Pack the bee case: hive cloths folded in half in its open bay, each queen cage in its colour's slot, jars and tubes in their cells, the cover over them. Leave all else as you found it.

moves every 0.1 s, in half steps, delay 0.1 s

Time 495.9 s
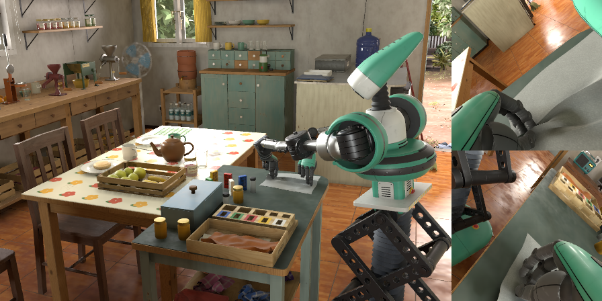C517 R593695757500600500465500406000t518547624i523565624m507547625r490540565l479539558e678625773 L550696776500600500465500406000t518453620i524438625m506439624r490458557l478458551e567628678

R499488498t500521491i499491498r500500497l501501497 L497500495r500498499
R500490500m498493495l501500498
R500490500t499510495i499494499m499498498l500500499 L498500496
R500490500t498499499i500492500m500505501r500500501l500500502 L499498498
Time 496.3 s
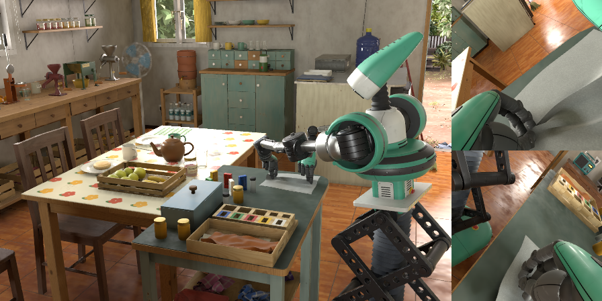C517 R593693757500600500465500406000t518554622i523563624m505540621r490540562l479539556e678624773 L550695775500600500465500406000t517453620i524438625m506439624r490457556l478458551e565629676

R500492500t497483502i500497501m501513502r500500502l500500502 L499494498
R500492500t498486503i500496501m501514504r500501503 L501492497
R500492500t498484502i500499500m501517504r500500502l500500502 L501490497i498510497
R500490500i500501500m501511503r500500502 L499488498
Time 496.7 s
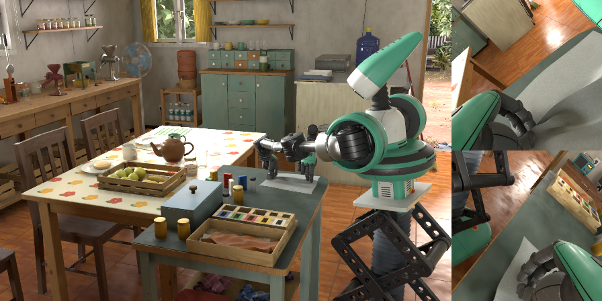C517 R593692757500600500465500406002t516540624i524559626m506554625r490541565l479539558e679624773 L550694775500600500465500406000t517453620i524438625m506439624r490457556l478458551e563629675

R500492500t499491501i500503500m500508501l500500502 L502486499
R500492500t499496500m500503500 L499484498
R500494500t500494500i500504500m500505500 L499484498t500489496
R500494500t500497500m500503500 L499482498
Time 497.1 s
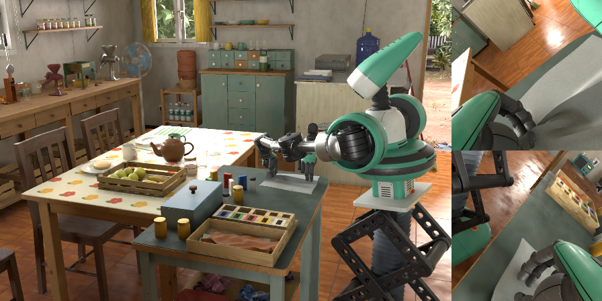C517 R593690757500600500465500406015t515532624i524562626m506562625r490540566l479539560e679624773 L550691774500600500465500406000t517453621i523438625m506439624r490457556l478458551e560628674

R502494499t500495500i500504500m500505500 L502482499t500489495
R502494499t500499500i500502500m500502500 L502482499t500488494i499511496m500509496
Rt500495500i500505500m500505500 L502484499
R499496498t500490500i500510500m500510500 L500484500t500488495
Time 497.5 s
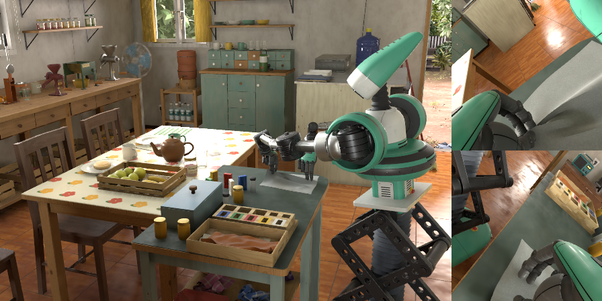C517 R593689757500600500465500406023t515528624i524566626m506566625r490540566l479539560e679623773 L550688774500600500465500406000t517453621i524438625m506439624r490457556l478458551e558627673

Rt500485500i500514500m500514500 L499488498
hold
hold
hold
